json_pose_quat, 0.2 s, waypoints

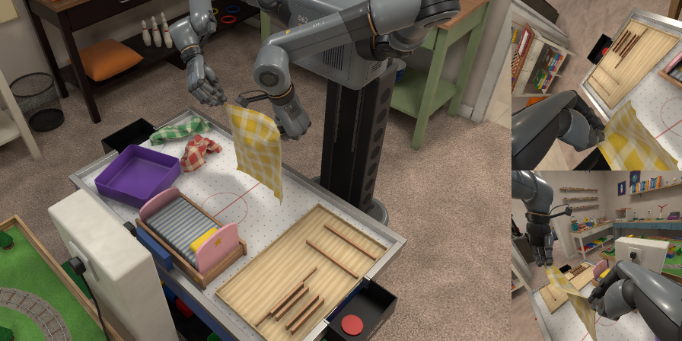R 431 -110 302, -30 62 -72, 90 43 -1, 0, tips 15 43 123, 24 48 124, 6 50 126, -13 47 121. L 434 132 305, -31 -47 -82, 6 -87 48, 0, tips 16 -39 124, 24 -51 125, 6 -47 125, -13 -47 121. Base. Camera 1134 753 1070, -50 -52 -69, -70 72 -4
{"right": {"position": [0.431, -0.110, 0.302], "rotation": [0.316, -0.497, -0.784, -0.195], "gripper": 0.000, "thumb": [0.015, 0.043, 0.123], "index": [0.024, 0.048, 0.124], "middle": [0.006, 0.050, 0.126], "ring": [-0.013, 0.047, 0.121]}, "left": {"position": [0.434, 0.132, 0.305], "rotation": [0.250, 0.955, -0.010, -0.158], "gripper": 0.000, "thumb": [0.016, -0.039, 0.124], "index": [0.024, -0.051, 0.125], "middle": [0.006, -0.047, 0.125], "ring": [-0.013, -0.047, 0.121]}, "base": [0.000, 0.000, 0.000]}

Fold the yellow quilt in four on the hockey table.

{"right": {"thumb": [0.020, 0.063, 0.113], "index": [0.023, 0.035, 0.119], "middle": [0.006, 0.040, 0.121]}, "left": {"thumb": [0.020, -0.063, 0.113], "index": [0.023, -0.035, 0.118], "middle": [0.006, -0.040, 0.121]}}
